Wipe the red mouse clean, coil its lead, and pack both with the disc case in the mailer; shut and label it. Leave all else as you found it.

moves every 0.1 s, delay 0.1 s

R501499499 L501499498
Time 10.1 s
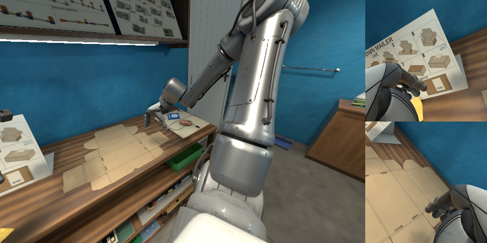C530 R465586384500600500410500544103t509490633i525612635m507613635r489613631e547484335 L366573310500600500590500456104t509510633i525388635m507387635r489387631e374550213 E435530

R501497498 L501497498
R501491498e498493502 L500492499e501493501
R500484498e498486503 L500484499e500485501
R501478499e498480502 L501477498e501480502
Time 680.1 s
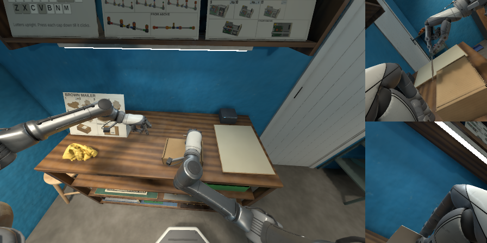C544 R509625354508569572521428567000t517543634i519555635m507549568r489546560e570646261 L451632366534594503407534490000t522453587i519449634m507453581r489457572e363572293 E501543

R493518492t501511495e500502495 L534502498500502500500
R498516487t501511496e503503490 L535502498
R499515483t501512496e504503487 L533502499501501500500e515503517
R499516483t501512496e504502487 L532502499501501500500e516502516
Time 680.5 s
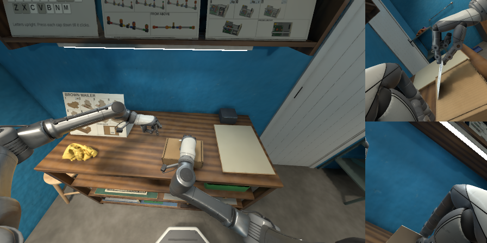C544 R505632350507569572520428567000t517543633i519554635m507549568r489546560e568647258 L465633366534594502406534492000t522453587i519449634m507453581r489457572e368574300 E501543

R499516484t501512496e504502488 L533502499501501500500
R500516486t501512496 L534502499500501500500
R500516488t501512496 L526502499500501500500
R500516489 L513500499
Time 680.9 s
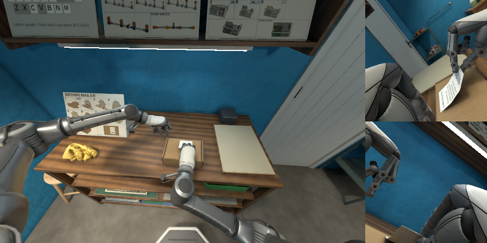C544 R504639344507569572520428567000t517543634i519555635m507549568r489546560e570648252 L478635366534594502406534494000t522453587i519449634m507453581r489457572e375576307 E501543

R500512491
hold
hold
hold
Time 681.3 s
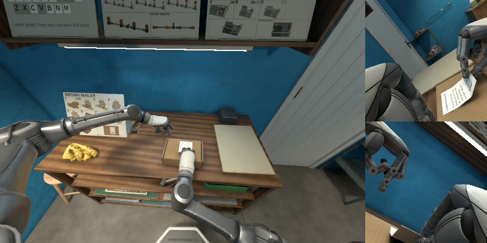C543 R504644341507569572520428567000t517543634i519555635m507549568r489546560e571649249 L480635366534594502406534494000t522453587i519449634m507453581r489457572e377576308 E501543

hold
hold
L502499499
hold
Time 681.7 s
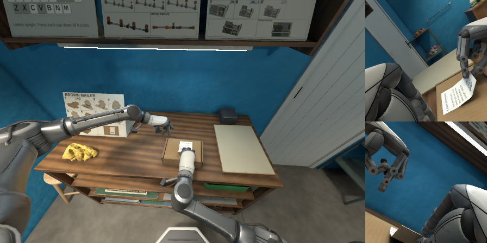C544 R504644341507569572520429567000t517543634i519555635m507549568r489546560e571649249 L480635366534594502406534494000t522453587i519449634m507453581r489457572e377576308 E501543

R501500499
hold
hold
hold
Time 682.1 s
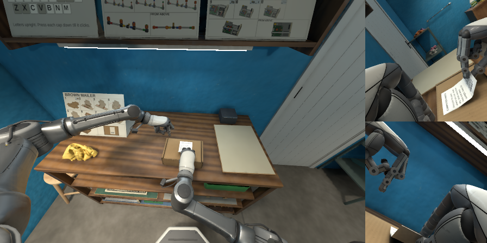C544 R504644341507569572520429567000t517543634i519555635m507549568r489546560e570649249 L480635366534594502406534494000t522453587i519449634m507453581r489457572e377576308 E501543

R503499500 L520506497
R505499501 L540513495e523507517
R507499502 L549517494
R506499501 L546515495
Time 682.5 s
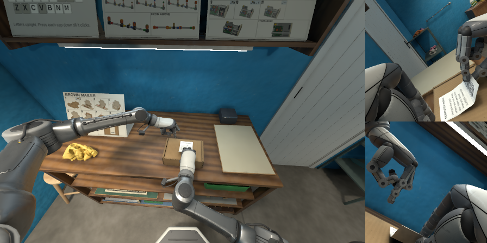C543 R505644342507569572520429567000t517543634i519555635m507549568r489546560e572648249 L491639365534594502406534494000t522453587i519449634m507453581r489457572e382578312 E501543

R503499500 L529509495
L510502497
R500499499 L501499498
hold
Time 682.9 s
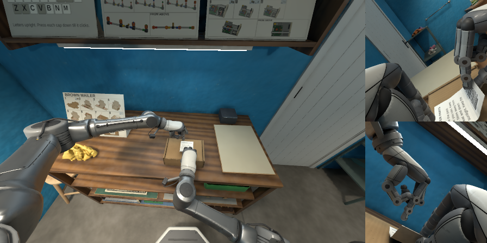C544 R505644342507569572520429567000t517543634i519555635m507549568r489546560e572648249 L500642364534594502406534494000t522453587i519449634m507453581r489457572e389580316 E501543

hold
hold
R501500499
hold
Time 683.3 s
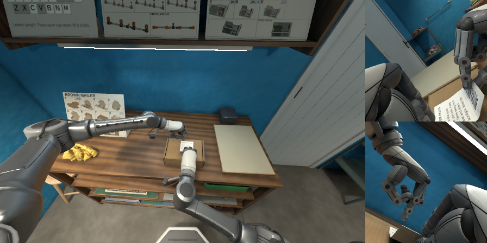C544 R506644342507569572520429567000t517543634i519555635m507549568r489546560e572648249 L500642364534594502406534494000t522453587i519449634m507453581r489457572e389581316 E501543

hold
hold
L510508499500499500500
L518516498500498500500
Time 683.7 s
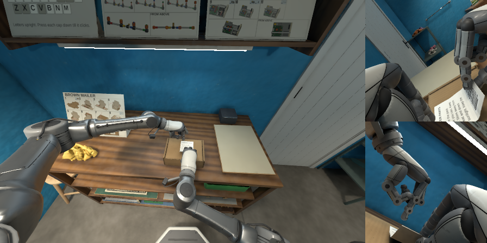C543 R506644342507569572520429567000t517543634i519555635m507549568r489546560e572648249 L500643364534594502406534494000t522453587i519449634m507453581r489457572e389581316 E501543

L514519497
Rt502509497i501492497 L506515496e506507501
Rt500503499i500497499 L500509497
Rt500499500i500501500
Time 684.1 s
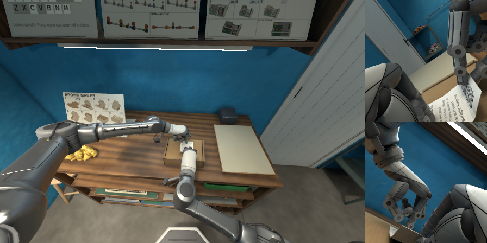C543 R506644342507569572520429567000t517543634i519555635m507549568r489546560e572648249 L505649363534594503406535493000t522453587i519450634m507453581r489457572e393584317 E501543

hold
Rt500499500i500501500 Li500499500
Rt500499500i500501500
Rt500497500i500503500
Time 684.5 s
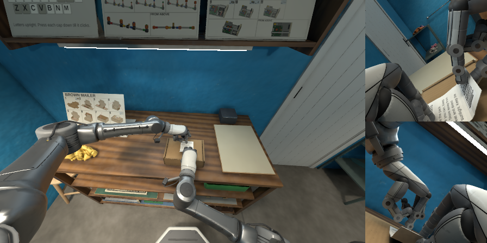C543 R506644342507569572520429567000t517541634i519556635m507549568r489546560e572648249 L505649363535594503407535493000t522453587i519449634m507453581r489457572e393584318 E501543

Rt499492500i499509500m500499503r500499503 Li500497501
Rt498490500i498509500m500499504r500498506
Rt498490500i498508500m500498508r500498508 Li499497501
Rt499493500m500499504r500498507 Li499497501
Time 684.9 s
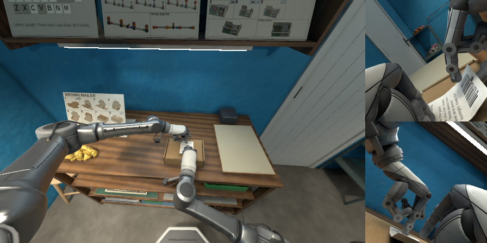C543 R506644342507569572520429567006t516533634i517564635m507548571r489545564e572648249 L505649363535594503407535493000t522453587i519449634m507453581r489457572e394584318 E501543

Rr500499505
Ri500501501m500500502
Rt500499501 Li500498500
Rt500500501r500500501
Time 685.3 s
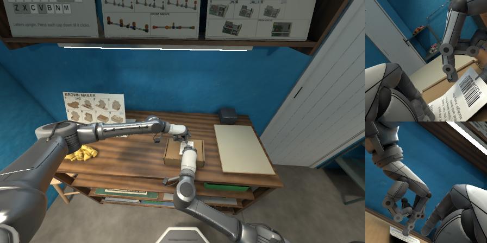C543 R506644342507569572520428567011t515529634i517568635m507547575r489543570e572648249 L505649363535594503407535493000t522453587i518448635m507453581r489457572e393584317 E501543

Rt500501501m499500502 Li500499500
Rt500502500m499500502
R500499493m500500502 Li500499501
R500498486t500502500m500500503 Li500501500
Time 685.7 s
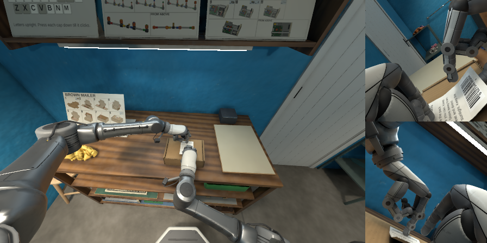C543 R506644342507569572520428567010t515530635i517568636m506547578r489543571e572648249 L505649363535594503407535493000t522453587i519447634m507453581r489457572e393584318 E501543

R499498481t500501500e501500491 Li500502499
R498499478t500501500e502500490 Li500501500
R498504478500499499500t500502500e504501489 Li499500500
R497510477501498497500 Li499498501
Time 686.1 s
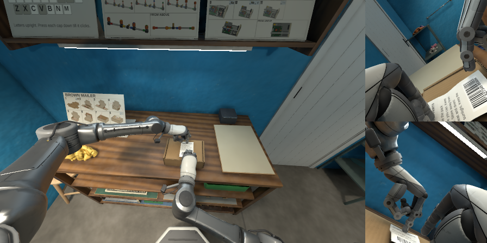C543 R505644334507569572520428567008t515532635i517568636m507547580r489543571e573649245 L505650363535594503407535493000t522453587i518446635m507453581r489457572e394584318 E501543

R497516478501495494500 Li500502499
R496521481501493493500 Li500503499
R497522490501494495500
R500521501501497497500
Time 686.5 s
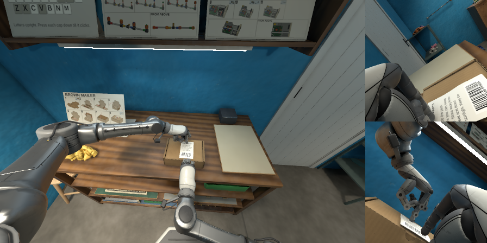C543 R503651326507567574509426567007t516534635i517568636m507547580r489543571e577649240 L505649363535594503407535493000t522453587i518448635m507453581r489457572e394584318 E501543

R500520509 Li500502499
R501518511e503498511
R501511507e502498508
hold
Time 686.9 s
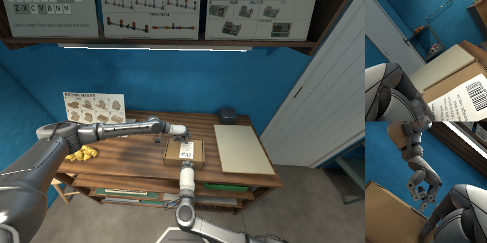C543 R503659329507567574507425566005t516534635i518564635m507547580r489543571e579648242 L505650363535594503407535493000t522453587i519449634m507453581r489457572e394584318 E501543

Ri499505501 Li500501500
R501500501
Ri498506501 L500503498
Ri498507501 L501503494i500501500
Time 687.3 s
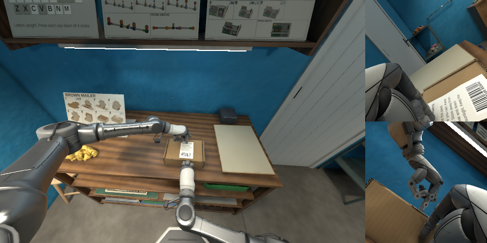C543 R503660329507567574507426566005t516534635i517564635m507547580r489543571e579648243 L505650363535594503407535493000t522453587i519448634m507453581r489457572e394584318 E501543

L501502489
Ri498508502 L500502483
Ri498509502 L500502480
Ri498509502 L499501480
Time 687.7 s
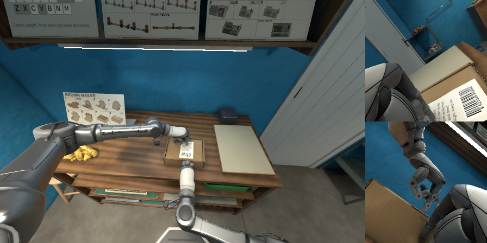C543 R503660329507567574507426567006t516534635i517565635m507547581r489543571e579648243 L505650359534594503406535493000t522453587i518448635m507453581r489457572e392584317 E501543

Ri498508502 L499501480
L499501480
Ri498507501 L499501479i500502499
L499500479
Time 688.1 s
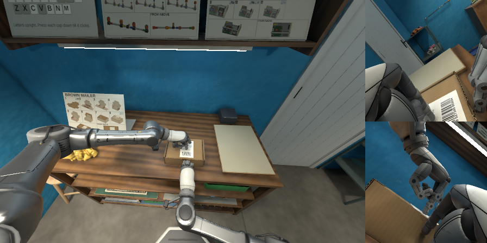C543 R503660329507567574507426567008t516534635i516570636m507547581r489543571e579648243 L504650351534594503406534493000t522453587i519449634m507453581r489457572e388585314 E501543

L499500479i500502499
Ri499503500 L499500480i500502499
Ri499502500 L499500482
Ri499501500 L499500489
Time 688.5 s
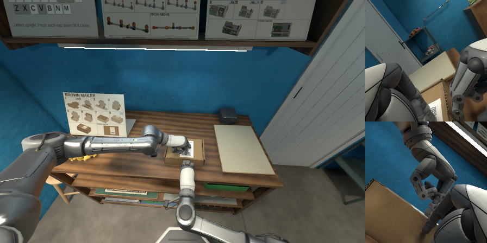C543 R503660329507567574507426567009t516534635i516571636m507547581r489543571e579648243 L503650343534594503406534493000t522453587i519451633m507453581r489457572e385589309 E501543

Ri499500500 L500499495i500499501
Ri499499500 L501491499
Ri500498500 L501481500
L501475500i500499500
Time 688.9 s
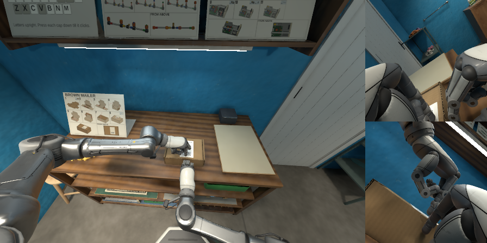C543 R503660329507567574507426567008t516533635i516570636m507547581r489543571e579648243 L503647341534594503406534493000t522453587i519449634m507453581r489457572e383590308 E501543

Ri500498500 L501476499
L501485499
Ri500498500
Ri500499499 Li499498501
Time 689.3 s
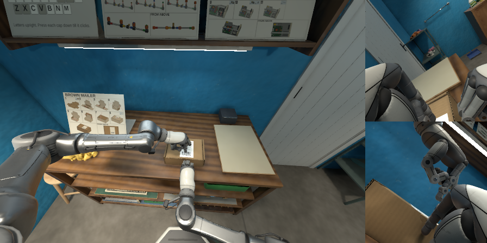C543 R503660329507567574507426567007t516533635i516568636m507547580r489543571e579648243 L503640342534594503406534493000t522453587i519451634m507453581r489457572e382585309 E501543

L501499499
R501499498 L498497499
R502495489t500497500i500504500 L486485500i500499500
R506490481t499493499i500508500 L472473502500499500500
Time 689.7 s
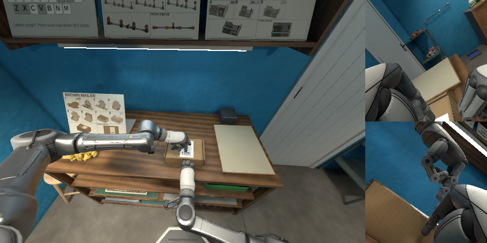C544 R503659329507567574507426567007t516533635i517567635m507547581r489543571e579648242 L502639341534594502406534493000t522453587i519449634m507453581r489457572e382585309 E501543

R520482482t499490499i500511500 L461472503500494501500
R536475489t498489499i499511500 L454478505500489501500i500501500
R545471493t498489500i499511500e542487493 L448485508499485502500
R547470496500500500500t498489500i499511500e544483496 L444489510498482502500i500501500
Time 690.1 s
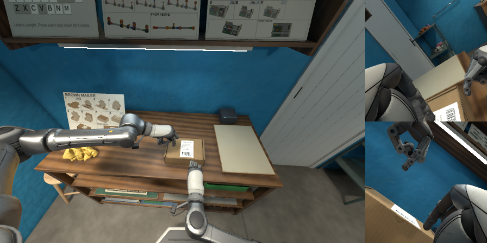C543 R514651323507567574507426567024t514522634i516579635m507547581r489543571e587646237 L484628345533594507408534482000t522453587i519449634m507453581r489457572e370574302 E501543

R549471501498498500500t498489500i500511500e547479498 L442491511498480503500i500499500
R551473507495497499500t498489500i500511500e551473501 L441492510499480503500
R554474513492495499500t498489500i500511500e555465507 L442492510499480503500
R555474519490494499500t498489500i500511500e560454512 L442491511499479503500i500498501
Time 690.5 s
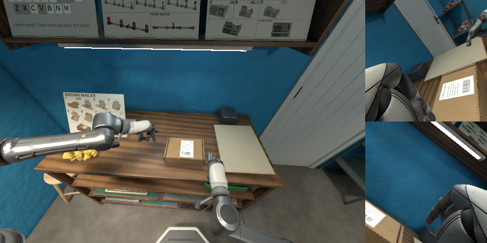C543 R535639324504572570503430572045t512509634i516593635m507547581r489543571e608637235 L459624350527596513415530456000t522453587i519451634m507453581r489457572e356568285 E501543

R556474521489493499500t498489500i500511500e562443515 L442492511499479503500
R556474522489493499500t498489500i500511500e562430513 L445492510500481502500
R556474521489493499500t499490499i501510499e558418509 L466495505500488502500
R556473521489493499500e551406505 L488498501
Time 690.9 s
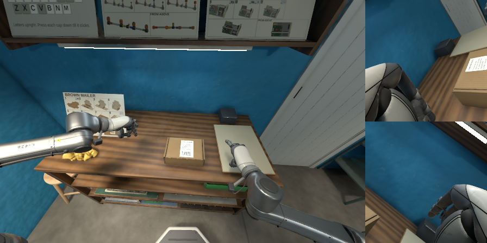C543 R558629333497582557494443582067t509494634i516608635m507547581r489543571e635612240 L435621355519596518430527433000t522453587i519449634m507453581r489457572e348561269 E501543

R556474522489493499500e540400501 L499500500
R552476521490494500500e527404498
R533483512494497500500e512441498
Re503481499
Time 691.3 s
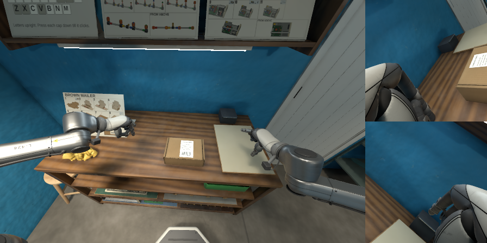C543 R580619341493590543485457589073t509490633i517613634m507547581r489543571e652571241 L434621355518597518431526432000t522453587i519449634m507453581r489457572e347560267 E501543

hold
R500499499500500500500
hold
hold
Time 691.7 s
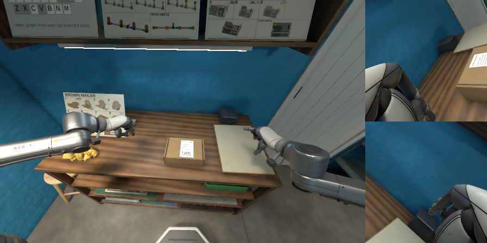C543 R581619341493591541485458589073t509490633i517613634m507547581r489543571e653565240 L434621355518597518431526432000t522453587i519449634m507453581r489457572e347560267 E501543

hold
hold
R499500498 L499499499
hold
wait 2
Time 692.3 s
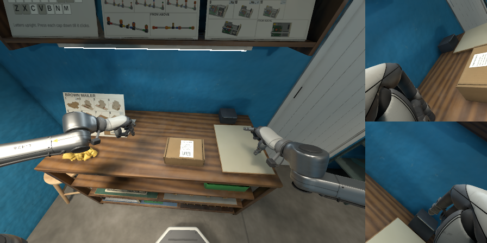C543 R581619341493591542485458589073t509490633i517613634m507547581r489543571e653565240 L434621355518597518431526432000t522453587i519449634m507453581r489457572e347560267 E501543

Lt500499502i499496501
Lt498501519i499481505m499499512r500501505
Lt493519541i501461505m498490533r500499525
Lt489543544i502453502m498460550r498471553
Lt489554526i505461498m500444541r497441553
Lt493538507i506474495m501453519r500433531
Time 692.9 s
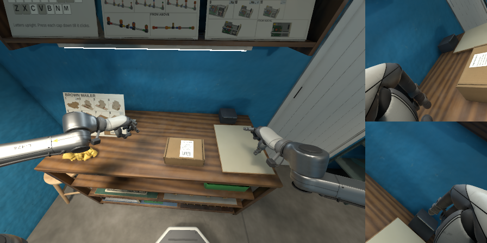C543 R581619341493591542485458589073t509490633i517613634m507547581r489543571e653565240 L434621355518597518431526432025t516469627i519413639m505442615r489455600e347560267 E501543

Lt497518499m502474503r502462507
Lt499507499i502493498m501486500r502484498
Lr501493499
Lm500495500
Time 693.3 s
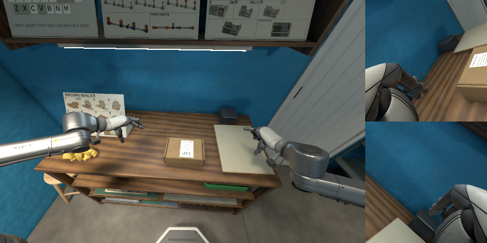C543 R581619341493591542485458589073t509490633i517613634m507547581r489543571e653565240 L434621355518597518431526432100t509508634i525392636m506392635r489393632e347560267 E501543

Lr500497500
hold
hold
hold
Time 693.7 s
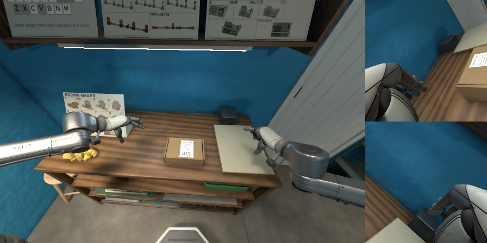C543 R581619341493591542485458589073t509490633i517613634m507547581r489543571e653565240 L434621355518597518431526432104t509510633i525389635m507387635r489387631e347560267 E501543

hold
hold
hold
hold
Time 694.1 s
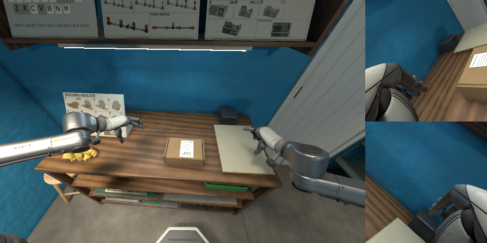C543 R581619341493591542485458589073t509490633i517613634m507547581r489543571e653565240 L434621355518597518431526432104t509510633i525389635m507387635r489387631e347560267 E501543

done
